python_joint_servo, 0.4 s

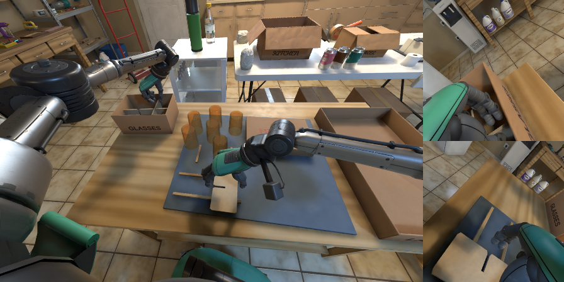R joints 88 29 -95 113 90 -49 -23, 346 81 50, 0 0 -100, -20 98 0, 84, tips 14 -3 124, 24 96 125, 7 97 125, -10 40 66, -22 39 59. L joints 98 41 -100 51 61 -97 116, 613 478 94, 2 3 -100, 28 -96 -2, 17, tips 15 -31 125, 24 -63 126, 6 -62 126, -10 -40 66, -22 -39 59. Torso joints 208. Base. Head 20 40. Camera 152 29 473, 60 26 -75, 34 -94 -6
right.servo_j([1.531, 0.515, -1.656, 1.965, 1.574, -0.862, -0.403])
right.gripper.move(0.084)
right.move_thumb(0.014, -0.003, 0.124)
right.move_index(0.024, 0.096, 0.125)
right.move_middle(0.007, 0.097, 0.125)
right.move_ring(-0.010, 0.040, 0.066)
right.move_little(-0.022, 0.039, 0.059)
left.servo_j([1.716, 0.715, -1.737, 0.883, 1.061, -1.694, 2.030])
left.gripper.move(0.017)
left.move_thumb(0.015, -0.031, 0.125)
left.move_index(0.024, -0.063, 0.126)
left.move_middle(0.006, -0.062, 0.126)
left.move_ring(-0.010, -0.040, 0.066)
left.move_little(-0.022, -0.039, 0.059)
torso.move(0.208)
base.move(0.000, 0.000, 0.000)
head.move(0.348, 0.698)

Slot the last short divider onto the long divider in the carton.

right.servo_j([1.531, 0.514, -1.656, 1.964, 1.574, -0.861, -0.404])
right.move_thumb(0.015, -0.003, 0.124)
left.servo_j([1.819, 0.725, -1.774, 0.903, 1.094, -1.757, 1.993])
left.move_little(-0.021, -0.039, 0.059)
